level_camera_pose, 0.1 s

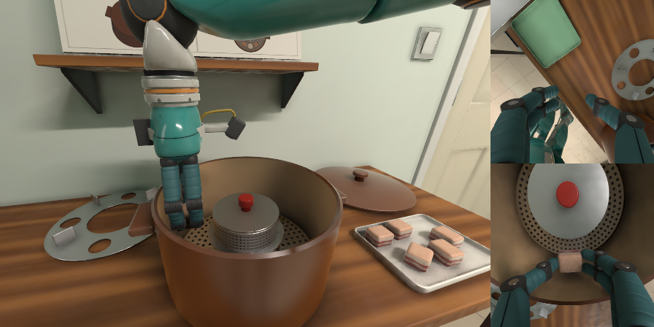R -82 167 236, 1 100 0, 25 0 -97, 31, tips 0 -27 145, 12 21 146, -12 21 146. L -381 70 104, 0 100 1, 39 -1 92, 39, tips 0 29 146, 12 -28 146, -12 -28 146. Base. Head -14 22. Camera 275, 0 37 93, 100 0 0
R480542309501600500525500403031t500500500i500500500m500500500 L405517276500600501539499592039t500500500i500500500m500500500 B500500500 E500500

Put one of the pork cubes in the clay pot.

R480551309500600500525500403016t500507498i500495498m500495498 L405517276500600501539499592040 E501500
